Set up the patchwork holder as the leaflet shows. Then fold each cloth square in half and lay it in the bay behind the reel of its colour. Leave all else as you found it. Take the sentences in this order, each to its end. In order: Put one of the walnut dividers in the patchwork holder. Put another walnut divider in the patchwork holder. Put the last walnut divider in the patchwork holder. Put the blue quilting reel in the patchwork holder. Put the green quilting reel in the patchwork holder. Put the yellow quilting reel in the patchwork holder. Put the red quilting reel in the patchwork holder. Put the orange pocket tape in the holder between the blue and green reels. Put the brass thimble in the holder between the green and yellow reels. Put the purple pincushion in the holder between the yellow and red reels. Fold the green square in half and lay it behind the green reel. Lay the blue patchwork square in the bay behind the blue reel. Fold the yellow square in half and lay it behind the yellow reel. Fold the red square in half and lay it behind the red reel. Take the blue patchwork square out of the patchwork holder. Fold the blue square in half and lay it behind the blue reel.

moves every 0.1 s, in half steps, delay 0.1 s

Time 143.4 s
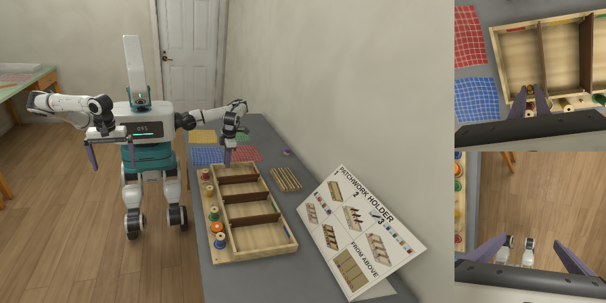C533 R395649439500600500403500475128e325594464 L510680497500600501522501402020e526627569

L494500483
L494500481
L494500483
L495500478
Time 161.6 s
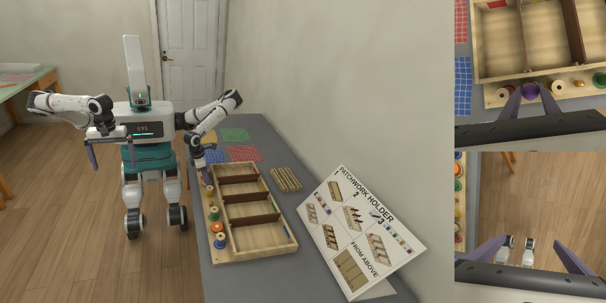C533 R395648439500600500403500475128e325594464 L488696480528596507522500402045e512601529

L500500500
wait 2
L500502500
L499504498
L499506498
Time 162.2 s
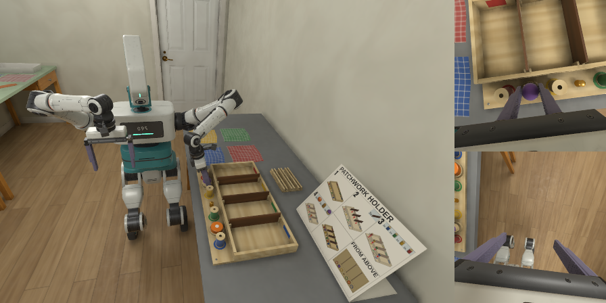C533 R395649439500600500403500475128e325594464 L487696480528596507522500402045e512601529

L500508500
L499510503
L498512501
L500510500
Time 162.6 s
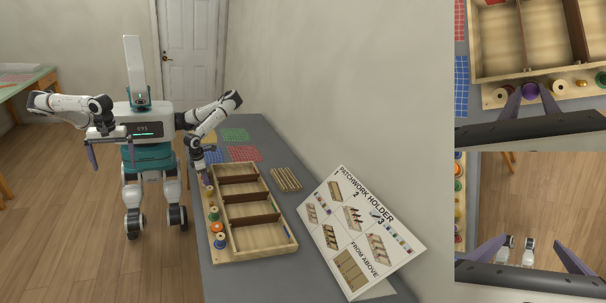C533 R395648439500600500403500475128e325594464 L487698480529596507522500402045e512601527

L500508500
L500506500
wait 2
L500504500
L500502500500500500513
L500500500
hold
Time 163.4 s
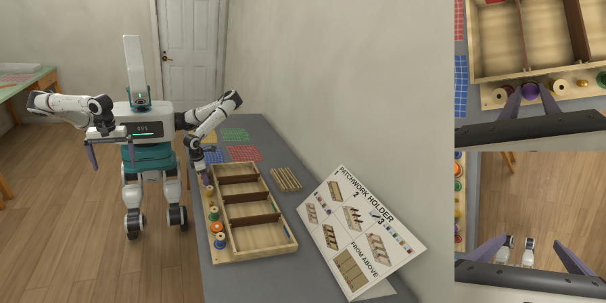C533 R395649439500600500403500475128e325594464 L487699480529596506522500402045e512601527

hold
hold
hold
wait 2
L500486500
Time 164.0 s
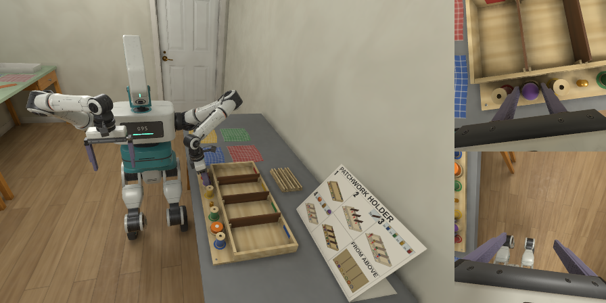C533 R395648439500600500403500475128e325594464 L487699480529596506522500402058e512601527

L500470500
L500454500
L500444500
L500440500
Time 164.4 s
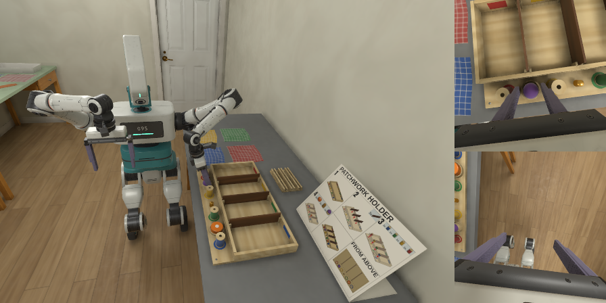C533 R395648439500600500403500475128e325594464 L487693480529596506522500402058e511599530

L500442500e500490520
L500458500
L500474500
L500488500
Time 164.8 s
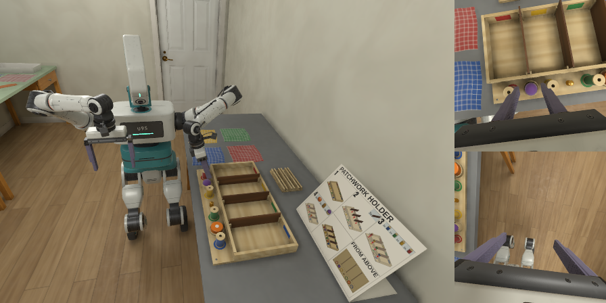C533 R395648439500600500403500475128e325594464 L487680480529596506522500402058e511597535

L500496500
hold
hold
R500496500 L500496500
R500486500e500486500 L500486500e501486502
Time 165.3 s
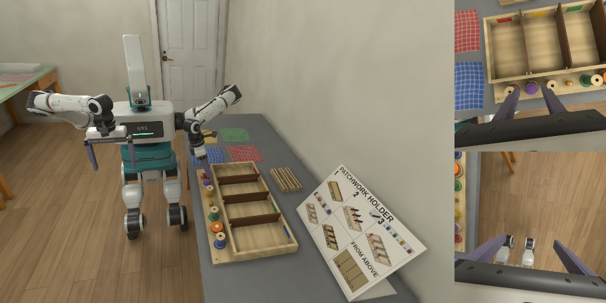C533 R395648439500600500403500475128e325594463 L487679480529596506522500402058e511596535

R500470500e500470500 L500472500e500470500
R500456500e500460500 L500458500e501460502
R500448500e503456501 L500448500e500456504
R500452500e501456502 L500450500e499456503
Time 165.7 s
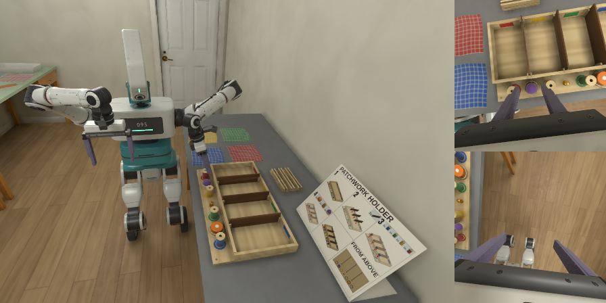C533 R395639439500600500403500475128e326586464 L487670480529596506522500402058e510588535

R500460500e500458500 L500460500e500458500
R500462500e500460500 L500462500e500460500
R500460500e500460500 L500460500e500460500
R500460500e500460500 L500460500e500460500
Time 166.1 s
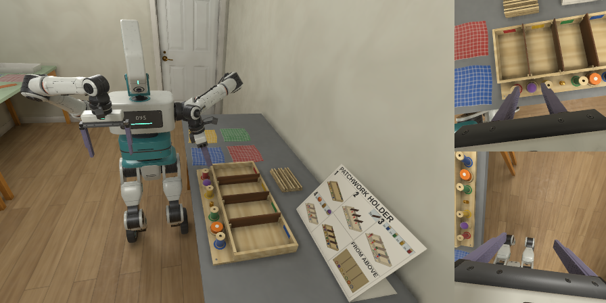C533 R395631439500600500403500475128e326579464 L487662480529596506522500402058e510581535

R500462500e500460500 L500462500e500460500
R500466500e497462499 L500466500e502462499
R500474500e497464497 L500476500e503466497
L500490500e501482497
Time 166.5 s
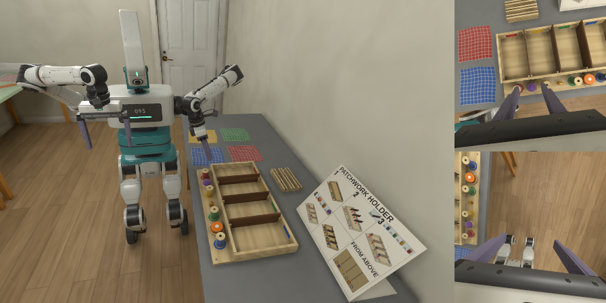C533 R395623439500600500403500475128e326570464 L487654480529596506522500402058e510573535

Le500496500
hold
hold
hold
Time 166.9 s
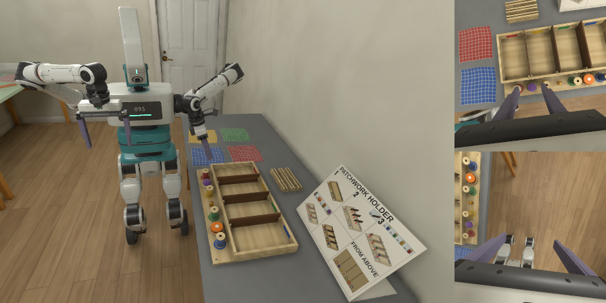C533 R395622439500600500403500475128e325568464 L487653480529596506522500402058e511570535

hold
B493500500
B480500500
B465500500
B454500501
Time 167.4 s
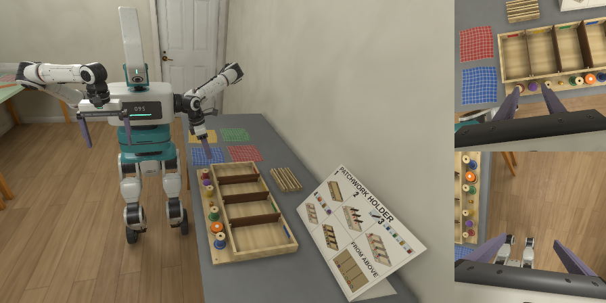C533 R394623444500600501403500475128e323568471 L486653485529596507522500402058e509570542

B446500501
B441500500
B441500500
B445500501
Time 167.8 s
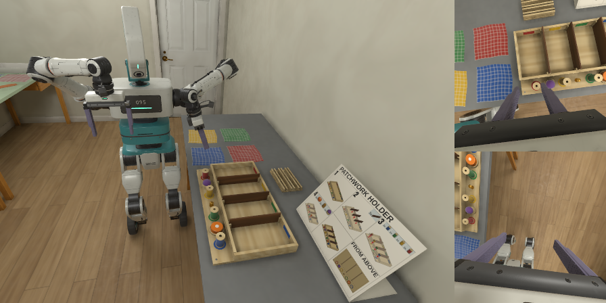C533 R389622464500600500403500475128e319568489 L481653505529596507522500402058e504570560

L499500498 B452500501
B462500500
B474500500
B488500500
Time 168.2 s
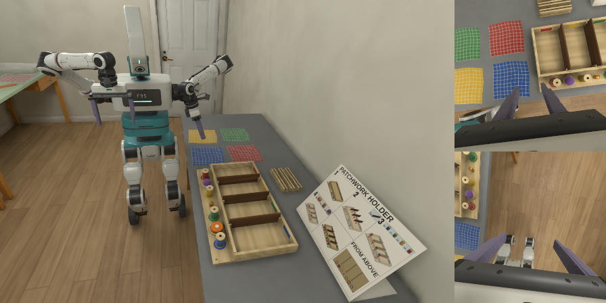C533 R383622486500600500403500474128e313568510 L475653527529596506522500403058e498570582

B499500503
B502500508
B502500514
B501500521
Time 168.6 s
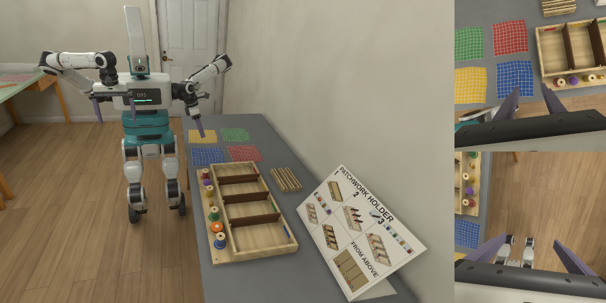C533 R384622488500600500404500473128e315568511 L476653531529596507524500403058e498570587

L501500502 B501500528
B501500534
L501500502 B501500540
R501500502 B502500545
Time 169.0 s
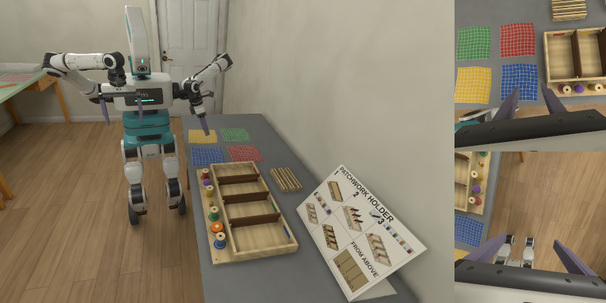C533 R393622488500600500406500466128e321568506 L481653538528596509531500405058e499570595

B502500551
R502500499 B503500556
B503500561
B503500565
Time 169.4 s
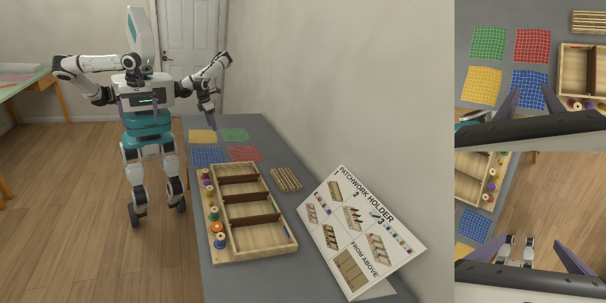C533 R412622492500600500414500450128e341568496 L490653556526596514548500412058e497570618

R501500502 L501500502 B503501569
B503501572
B504500575
R500500500 B504500578
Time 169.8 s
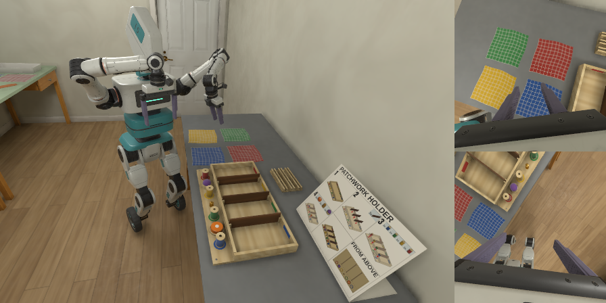C533 R432622499500600500425500434128e359568490 L497653577523596518563500422058e493570637

B504500581
B504500582
B504500583
B504501583
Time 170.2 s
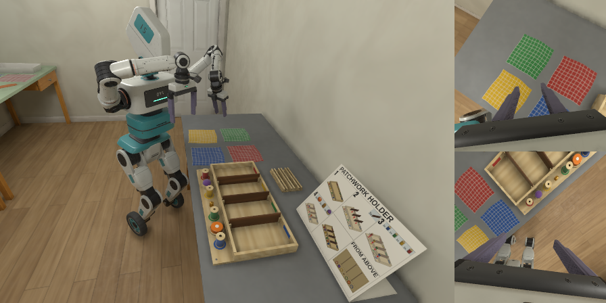C533 R456622514500600500443500418128e387568487 L499653605518596523580500440058e481570662

B504501583
B504500583
B504500582
B504500580
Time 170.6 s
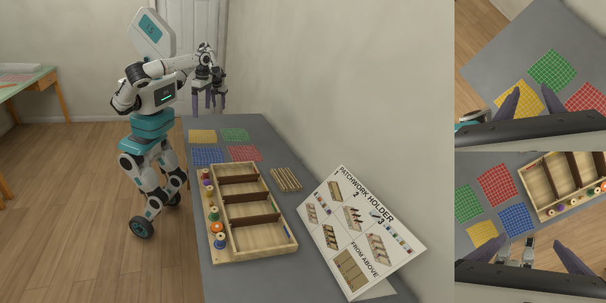C533 R475622535500600500466500406128e416568492 L494653634511596527593500463058e462570685

B504500578
B503500575
B503501572
B503501569
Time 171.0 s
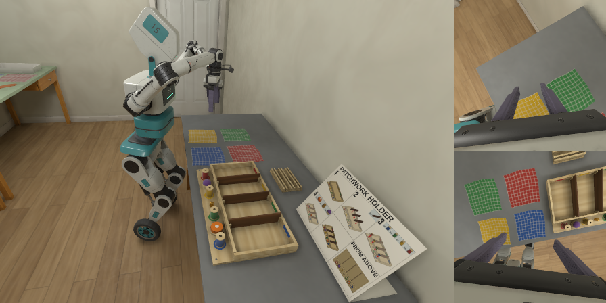C533 R488622558500600500489500401128e441568502 L482653659504596529599500486058e439570701

B503500565
B503500560
B503500556
B503500551
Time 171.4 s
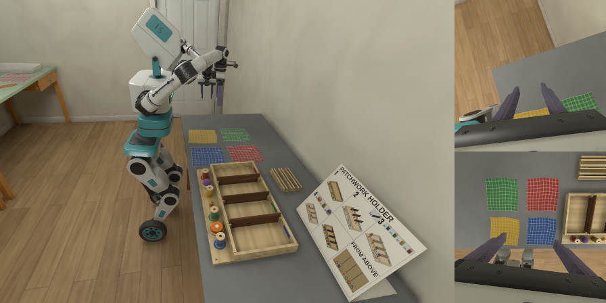C533 R494622580500600500510500400128e459568515 L468653678498596529600500506058e418570710

B502500545
L502500499 B502500539
R499500498 B502500533
B501500527
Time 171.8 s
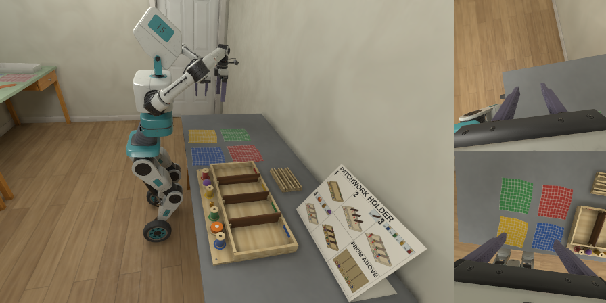C533 R496622596500600500524500403128e471568527 L457653689494596529598500520058e402570713

B501500521
L499498498 B501500515
R501500497 B500500508
L502500499
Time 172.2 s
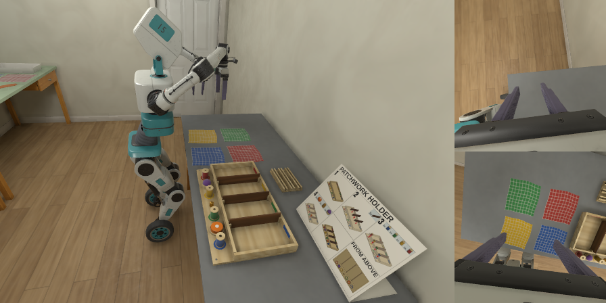C533 R496622604500600500530500405128e475568533 L450653694492596528596500527058e394570714

hold
hold
hold
hold
